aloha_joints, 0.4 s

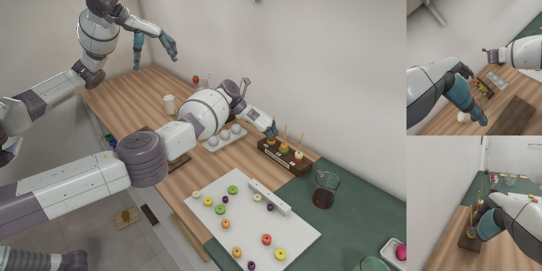R joints 121 -4 -97 40 -131 84 -46, 1048 50 87, 47 11 -88, 24 -97 0, 0, tips 24 45 152, 25 69 154, 9 56 79. L joints 114 50 -38 112 68 -112 45, 686 273 400, 0 0 -100, -100 0 0, 119, tips 21 14 152, 30 -130 154, 6 -130 154. Torso joints 363. Base. Camera 584 -700 756, 19 78 -60, 94 -32 -11
[1.982, 0.866, -0.656, 1.951, 1.187, -1.959, 0.779, 1.00, 0.021, 0.014, 0.152, 0.030, -0.130, 0.154, 0.006, -0.130, 0.154, 2.107, -0.064, -1.694, 0.703, -2.291, 1.473, -0.798, 0.00, 0.024, 0.045, 0.152, 0.025, 0.069, 0.154, 0.009, 0.056, 0.079, 0.363, 0.000, 0.000, 0.000]

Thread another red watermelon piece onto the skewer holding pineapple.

[1.983, 0.864, -0.658, 1.946, 1.185, -1.958, 0.776, 1.00, 0.022, 0.014, 0.152, 0.030, -0.130, 0.154, 0.006, -0.130, 0.154, 2.103, -0.070, -1.695, 0.689, -2.285, 1.470, -0.809, 0.00, 0.022, 0.046, 0.151, 0.024, 0.070, 0.153, 0.009, 0.057, 0.083, 0.363, 0.000, 0.000, 0.000]
